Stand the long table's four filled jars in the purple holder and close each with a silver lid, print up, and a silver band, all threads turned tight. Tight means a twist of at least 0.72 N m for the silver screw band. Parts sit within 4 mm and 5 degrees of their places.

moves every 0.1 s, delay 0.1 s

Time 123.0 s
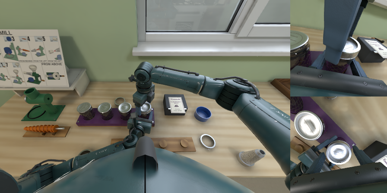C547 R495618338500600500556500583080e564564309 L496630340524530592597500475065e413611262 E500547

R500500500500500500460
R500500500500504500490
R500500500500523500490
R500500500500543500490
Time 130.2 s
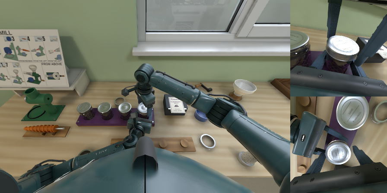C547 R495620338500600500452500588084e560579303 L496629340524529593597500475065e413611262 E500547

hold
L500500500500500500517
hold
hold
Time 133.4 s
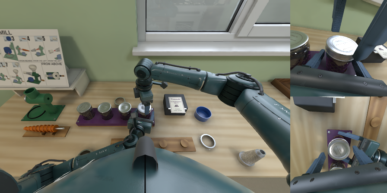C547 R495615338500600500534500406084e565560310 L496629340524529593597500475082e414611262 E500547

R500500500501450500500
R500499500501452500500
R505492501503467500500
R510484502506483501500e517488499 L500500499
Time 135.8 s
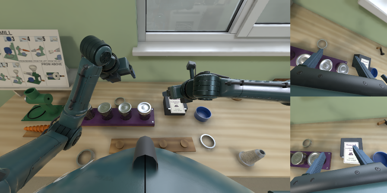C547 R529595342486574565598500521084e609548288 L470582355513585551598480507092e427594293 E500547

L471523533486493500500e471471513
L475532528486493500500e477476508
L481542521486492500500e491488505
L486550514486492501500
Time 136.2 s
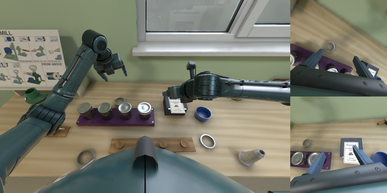C547 R529595342486574565598500521084e609548288 L458593368508594532596484522092e415581300 E500547

L493554506486492502500
L496554500486492503500
L498552497486493503500
L499548497487493502500
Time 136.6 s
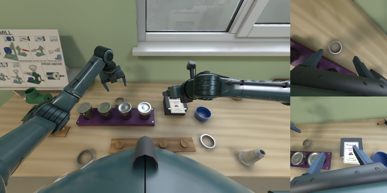C547 R529594342486574565598500521084e609548288 L455615371503599512593493536092e419582300 E500547

L500539497491495502500
L500529498496497501500
R500500500 L500516499498499501500
hold
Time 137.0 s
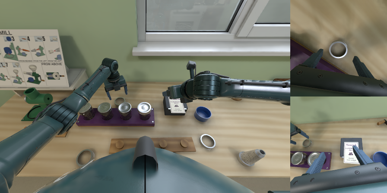C547 R529594342486574565598500521084e609548288 L455631370500600500590500543092e424583301 E500547

L500499501
hold
hold
hold
L500510499
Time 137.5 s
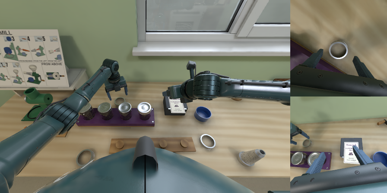C547 R529594343486574565598500521084e609548288 L455631370500600500590500543092e425583301 E500547

L500520499
L500525499
L500522499
L500518499
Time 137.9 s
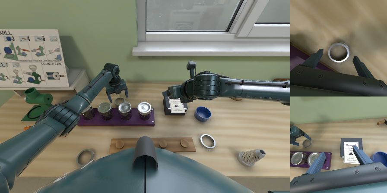C547 R529594342486574565598500521084e609548288 L455638369500600499590500543092e426584300 E500547

L500513499
L501506500
L500502500
L500500500
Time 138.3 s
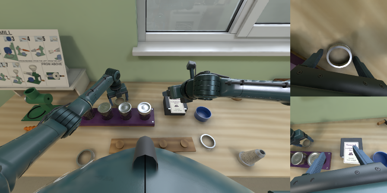C547 R529594343486574565598500521084e609548288 L455643369500600499590500543092e427586299 E500547

L500500500500500500460
L500500500500500500460
L500500500500500500460
L500500500500500500460
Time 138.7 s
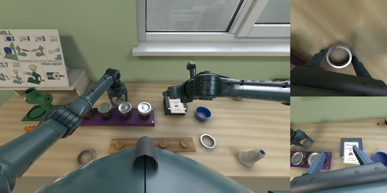C547 R529594343486574565598500521084e609548288 L455643369500600500590500543077e427586300 E500547

L500500500500500500490
L500500500500500500490
L500500500500500500490
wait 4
R493508491503500501500 L500495500
R484516482506501501500 L500488500500499500500
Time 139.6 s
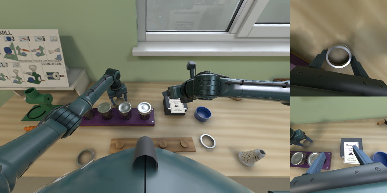C547 R529594343486574565598500521084e609548288 L455643369500600500590500543071e427586299 E500547

R475520476508502501500 L502478497500494500500
R467520476510502502500 L503472494500489500500
R461518478510502503500e459529524 L504469492500484500500
R457515482510502502500e450530524 L504468491500482500500
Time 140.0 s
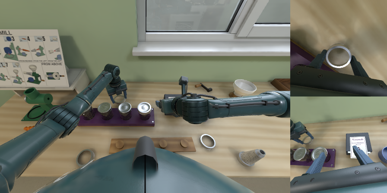C547 R519602334486566574598500519084e601558293 L456635368500600500587500550071e425586299 E500547

R454511487510502502500e445530521 L505468490500482500500
R452509489510502502500 L505469488499481500500
R451507491510502502500 L506470487499481499500
R451507493510502502500 L508470486500481499500e497497501
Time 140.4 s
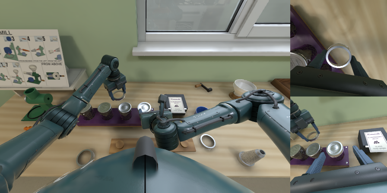C547 R499607328486554583599500516084e579570302 L457621363500600500570500572071e424586299 E500547

R452511495510502501500 L509472484500481500500e491492503
R454516496510502501500 L510475481499481500500e484486505
R462524499510502501500 L512480477499481500500e480485504
R472530501509502502500 L514487473499481500500e482489501
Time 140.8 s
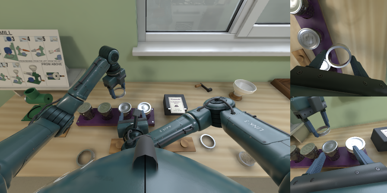C547 R478612325489540591599500513084e554579303 L461609356500600501547500588071e420583300 E500547

R485530503507501501500 L515494471499481500500e486495498
R495526504504500501500 L515500471499482499500e490500497
R500516503502500500500 L514504474500483499500e492502496
L512506478500486500500e495503496
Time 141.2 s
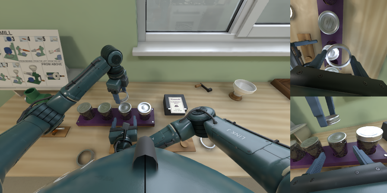C547 R471624327490530595599500510084e544586298 L467606344500600500521500598071e414580300 E500547

L507504487499492500500e497501498
hold
R500500501
hold
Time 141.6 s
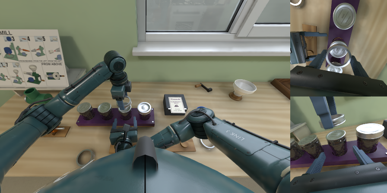C547 R471625327490529595599500510084e544587298 L470608338500600500508500600071e413581299 E500547

R500500502
R499503512
R498506523
R497508527
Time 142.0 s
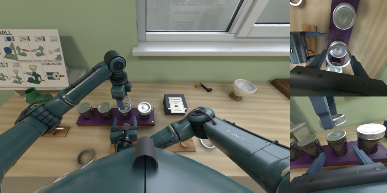C547 R470626329490529595599500510084e544586298 L470608338500600500508500600071e413581299 E500547

R497508526
R497506521
R498504515
R499502508
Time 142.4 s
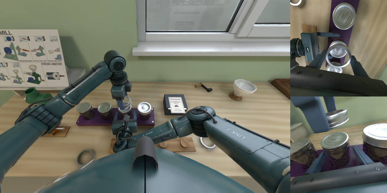C547 R469629340490529595599500510084e544585299 L470608338500600500508500600071e413581299 E500547

hold
hold
R500500500500500500460
R500500500500500500460
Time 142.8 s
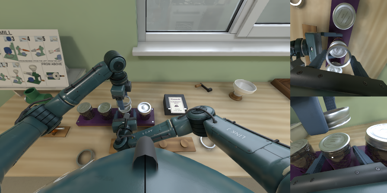C547 R469629342490529595599500510084e544585299 L470608338500600500508500600071e413581299 E500547

R500500500500500500460
R500500500500500500460
R500500500500500500460
R500500500500500500490
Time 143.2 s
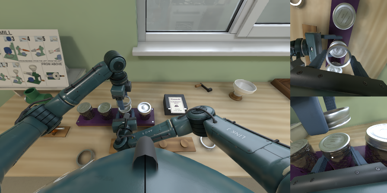C547 R469629342490529595599500510065e544585299 L470608338500600500508500600071e413581299 E500547

R500500500500500500490
R500500500500500500490
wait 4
L499509499e495499498
L499517499e490497498
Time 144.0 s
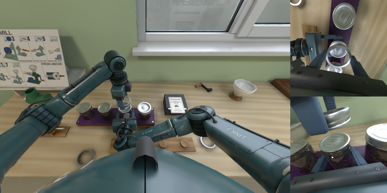C547 R469629342490529595599500510064e544585299 L470608338500600500508500600071e413581299 E500547

L499519499e489495498
L500516500e491494499
L500514500e493495499
L500512500e494496500
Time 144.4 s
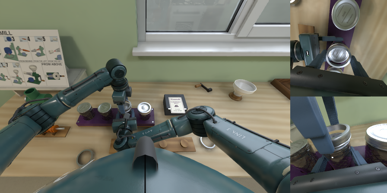C547 R469630342490529595599500510064e544585299 L470616338500600500508500600071e409579298 E500547

L500509500e495497500
L500506500e496497500
L500503500501500500500
hold
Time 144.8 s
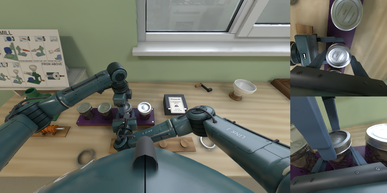C547 R469630342490529595599499510064e544585299 L470619338500600500508500600071e407577299 E500547

hold
L500503500500521500500
L500503500501542500500
L500503500501552500500
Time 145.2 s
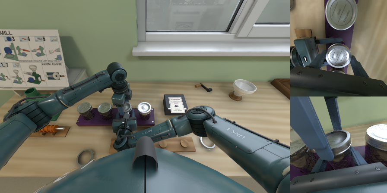C547 R469630342490529595599499510064e544585299 L470619338500600500528500596071e407576299 E500547

L500503500501553500500
L500503500501552500500
L500503500501553500500
L501503501501553500500
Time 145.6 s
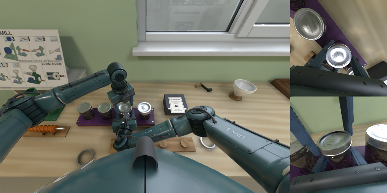C547 R469630342490529595599499510064e543585299 L470619338500600499586500551071e405572300 E500547

L501503501501553500500
L501503500501553499500
L501504500501553499500
L501504500501553500500
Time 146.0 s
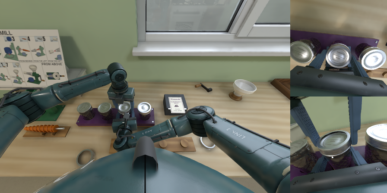C547 R469630342491529595599499510064e543585299 L469619338500600499597500476071e404569302 E500547

L501504501501549499500
L501503501501532499500
hold
hold
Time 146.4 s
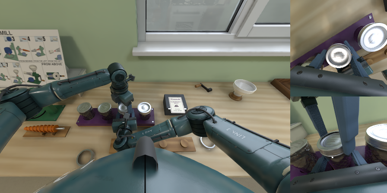C547 R469630342491529595599499510064e543585299 L469619338499600499570500428071e404566302 E500547

L501503500
L501503500501501499510
hold
hold
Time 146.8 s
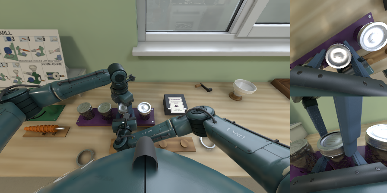C547 R469629342490529595599499510064e543585299 L470620338500600499569500428081e404566302 E500547

hold
L500500501500496500500
L500500500500478500500
L500500500500458500500
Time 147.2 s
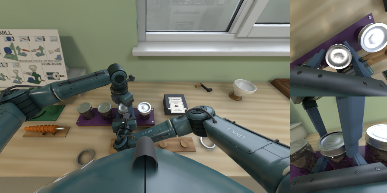C547 R469630342490529595599499510064e544585299 L470620338500600500573500432081e403566302 E500547

L500500500500448500500
L500500500500446500500
L500500500500446500500e501506498
L500500500500447499500
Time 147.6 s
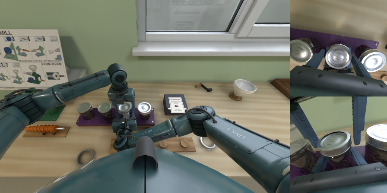C547 R469630342490529595599499510064e544585299 L469620338500600500600500501081e404570301 E500547

L500500500500446499500
L500500500499446500500
L501500500499447500500
L500501500500450500500
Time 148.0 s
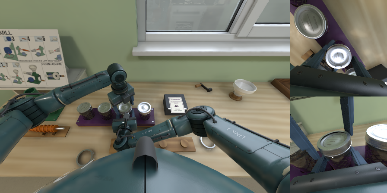C547 R469629342490529595599499510064e544585299 L470620338500600500569500572081e405573300 E500547

L499501499500468500500
L500500500
hold
hold
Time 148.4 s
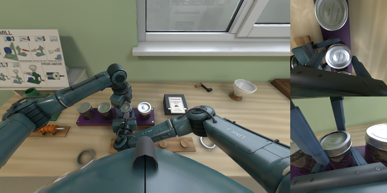C547 R469629342490529595599499510064e544585299 L470620338500600500537500593081e406576299 E500547

L500500500500478500500
L500500500500456500500
L500500499500447500500
L500500500500446500500e501504498
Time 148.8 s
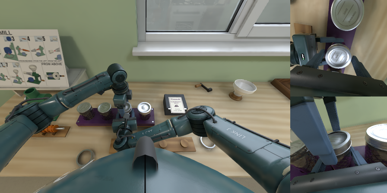C547 R469629342490529595599499510064e544585299 L470620338500600500498500600081e407578298 E500547

L500500500500446499500e499499500
L499500500500446499500
L500501500499447500500e500500500
L500501500499447500500
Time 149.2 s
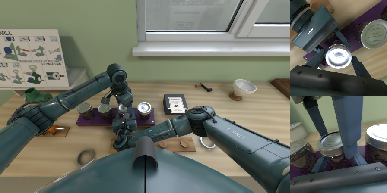C547 R469629342490529595599499510064e544585299 L470620338500600500427500568081e408580297 E500547

L500499501500446500500e499497501
L500500499500446500500
L500500500500446500500e499499500
L500501500500446499500e499499500
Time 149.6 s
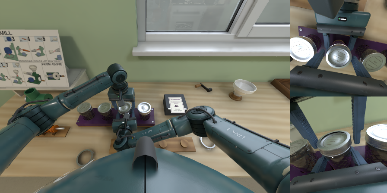C547 R469630342490529595599499510064e544585299 L470620338500600500400500495081e408580298 E500547

L499499501500446499500e498497501
L500500500500450500500e499499501
L500500500500469500500
L501500500500488500500
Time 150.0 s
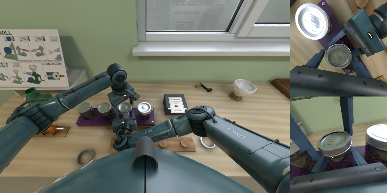C547 R469629342490529595599499510064e544585299 L470620338500600500429500429081e408579298 E500547

L500500500
L500500500500500500460
L500500500500501500460
L500500500500501500460
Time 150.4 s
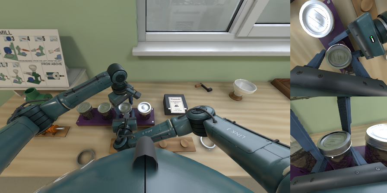C547 R469629342490529595599499510064e544585299 L470620338500600500433500426073e408579298 E500547

L500500500500500500490
L500500500500503500490
L500500500500521500490
L500500500500541500500
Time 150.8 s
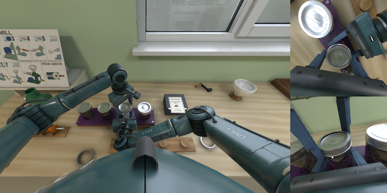C547 R469629342490529595599499510064e544585299 L470620338500600500429500430071e408579298 E500547

L500500500500551500500
L500500500500552500500
L501500500500552500500e495487504
L501500500500552500500
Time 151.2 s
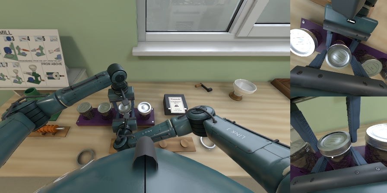C547 R469629342491529595599499510064e544585299 L470620338500600500400500495071e406575299 E500547

L501500500500553500500
L501500500501553500500
L501500500501553500500
L501500500501552500500
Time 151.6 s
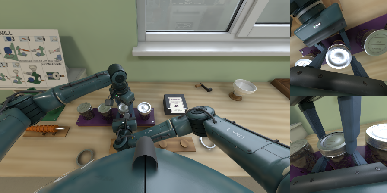C547 R469629342490529595599500510064e544585299 L470620338500600500425500566071e405571301 E500547

L501500500501552500500
L501500500501552500500
L501500500501552500500e498490503
L501500501501553500500
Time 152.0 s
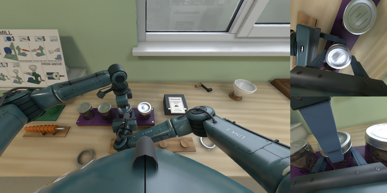C547 R469629342490529595599500510064e544585299 L470620338499600500492500600071e404568302 E500547

L501500501500553499500
L501500500501552499500
L501500500501552499500
L501500500501553499500
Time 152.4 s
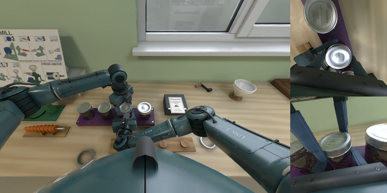C547 R469629342491529595599499510064e543585299 L469621338499600499564501577071e403564303 E500547

L501500500501552499500
L501500500501551499500e498491502
L501500500501548499500
L501500500501541499500
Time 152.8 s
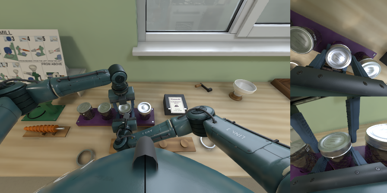C547 R469629342491529595599499510064e543585299 L469621338499600500599501512071e403561304 E500547

L501499500501525499500
hold
hold
hold
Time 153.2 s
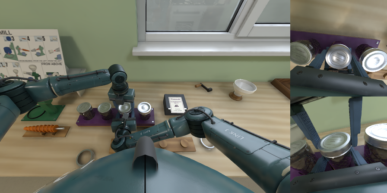C547 R470629342495529595600499506064e542585298 L470621338499600500599501486071e403560304 E500547

hold
hold
hold
L501498499
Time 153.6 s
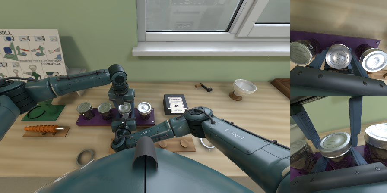C547 R469629342494529595600499506064e542585298 L470621338499600500599501486071e403560304 E500547

hold
hold
hold
L501499499500505499513
